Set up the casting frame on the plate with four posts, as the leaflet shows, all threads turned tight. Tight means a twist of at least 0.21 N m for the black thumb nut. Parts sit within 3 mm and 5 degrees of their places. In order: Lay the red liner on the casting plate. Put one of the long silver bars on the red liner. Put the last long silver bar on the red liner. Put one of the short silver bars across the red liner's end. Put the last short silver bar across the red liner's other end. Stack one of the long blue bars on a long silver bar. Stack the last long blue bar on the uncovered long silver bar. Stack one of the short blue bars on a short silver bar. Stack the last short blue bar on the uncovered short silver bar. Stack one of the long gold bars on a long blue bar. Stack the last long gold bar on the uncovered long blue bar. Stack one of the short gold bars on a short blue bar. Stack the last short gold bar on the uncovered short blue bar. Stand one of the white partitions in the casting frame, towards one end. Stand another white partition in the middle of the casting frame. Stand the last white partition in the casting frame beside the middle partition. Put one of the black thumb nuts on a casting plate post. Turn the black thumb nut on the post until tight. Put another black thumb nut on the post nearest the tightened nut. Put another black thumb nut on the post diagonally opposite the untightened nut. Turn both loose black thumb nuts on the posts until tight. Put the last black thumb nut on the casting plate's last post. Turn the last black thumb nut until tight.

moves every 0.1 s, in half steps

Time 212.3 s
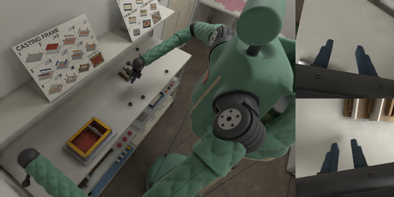C551 R503793524486598514543494590025e616693575 L398778333500600500406500533046e506717267

R532510560498546512500
R522506538499530508500
R511502520501516506500
R505498507
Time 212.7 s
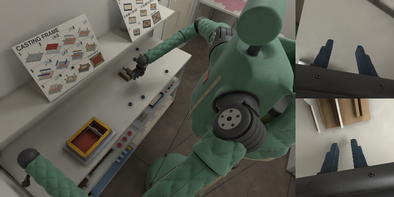C551 R509795536482597517569500572025e622688577 L398778333500600500406501533046e506717267

R504498499500502500500
hold
hold
hold
hold
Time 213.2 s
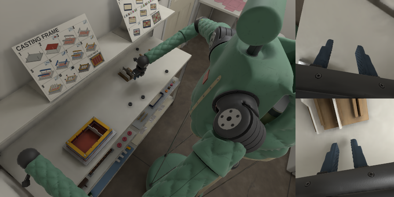C551 R509795536482597517570500571025e622688577 L398778333500600500406501533046e506717267

R501496494
R501496492
hold
hold
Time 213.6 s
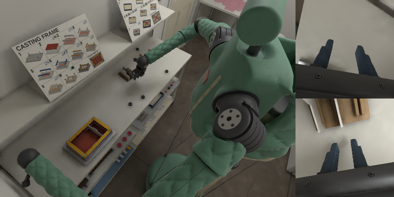C551 R509795535482597517570500571025e622688577 L398778333500600500406501533046e506717267

R499496504
R492496509500498500500
R481496517
R471498525
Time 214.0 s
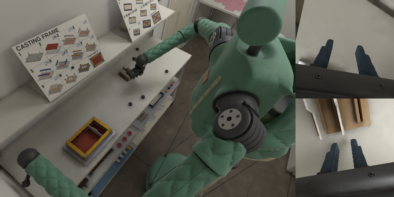C551 R507795538482597517569500572025e621689577 L398778333500600500406501533046e506717267

R464498532
R461498536500498500497
R461498538
R464498534
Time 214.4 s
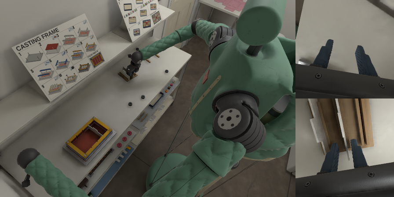C551 R498796546483597516569500573025e618691576 L398778333501600500406501533046e506717267

R473498526
R483496517
R492496509
hold
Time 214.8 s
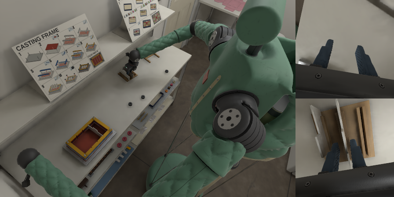C551 R494796550483597516569500573022e616693575 L398778333500600500406501533046e506717267

hold
R502496498502500500478
hold
hold
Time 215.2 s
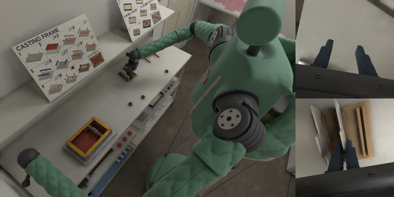C551 R494796550482597517569500573003e616693575 L398778333500600500406501533046e506717267

hold
hold
hold
R503490496
R503482496e490498500
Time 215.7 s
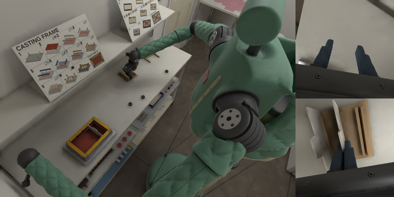C551 R494795550482597517569500573002e616693575 L398778333500600500406501533046e506717267

R500474498
R500472500
R502480498
R505488495
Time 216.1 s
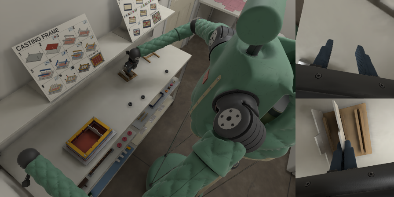C551 R494791550482597517569499573002e616690577 L398778333501600500406501533046e506717267

R515488486
R525484476
R541480462500496498500
R556478447499490494500
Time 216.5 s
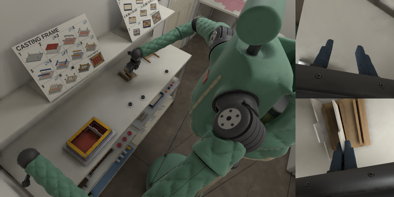C551 R499789545483597517568499574002e618686578 L398778333501600500406501533046e506717267

R569478429500478488500
R574480413499464482500
R559484397498452477500
R534484388498442477500
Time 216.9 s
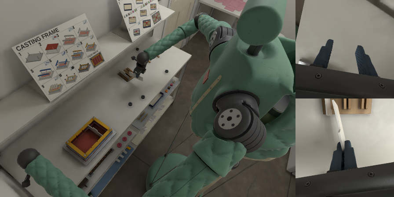C551 R513785528490599513547493588002e619683579 L398778333500600500406500533046e506717267

R505482377496434479500
R478480380493432481500
R457480383493430484500
R447480387494430489500e404578455
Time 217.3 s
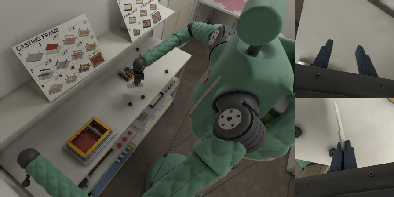C551 R511782505499600507503493600002e608698573 L398778333501600500406501533046e506717268

R438480388492428490500e393572449
R434480389492428490500e390566444
R432480391489428492500e385558439
R433480393489432494500
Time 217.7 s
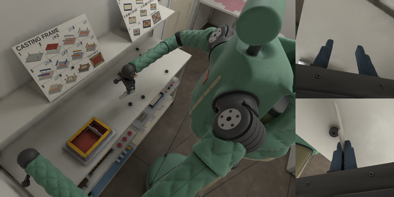C551 R495778478504600501445502583002e586711562 L398778333501600500406501533046e506717267

R431482397489432494500
R431482395489430496500
R431482395486430498500
R431482395486430498500
